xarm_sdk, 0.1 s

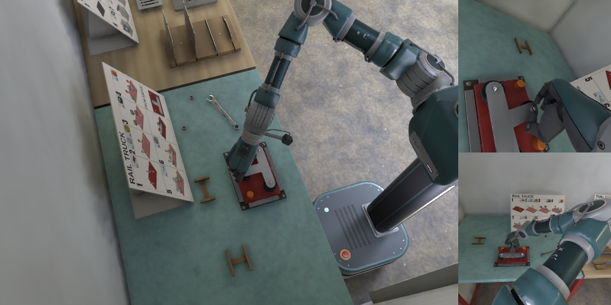R 546 -160 52, 1 -1 -100, 73 68 0, 7, tips 18 31 106, 18 63 108, 6 43 74, -10 41 66, -21 39 59. Base. Camera 731 291 1245, -12 -40 -91, -96 29 0
arm.set_servo_cartesian([545.8, -160.4, 51.9, 180.0, 0.5, 132.8])
arm.set_gripper_position(65)
arm.move_thumb(17.7, 30.8, 106.4)
arm.move_index(18.2, 62.7, 107.9)
arm.move_middle(6.3, 43.4, 74.1)
arm.move_ring(-9.9, 40.7, 65.7)
arm.move_little(-21.1, 39.3, 59.3)
base.move(0.0, 0.0, 0.0)

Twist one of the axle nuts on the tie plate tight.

arm.set_servo_cartesian([545.5, -160.0, 51.3, 180.0, 0.4, 141.8])
arm.set_gripper_position(62)
arm.move_thumb(17.5, 30.3, 106.4)
arm.move_middle(6.3, 43.5, 74.3)
arm.move_ring(-10.0, 40.5, 64.9)
arm.move_little(-21.4, 39.4, 58.8)
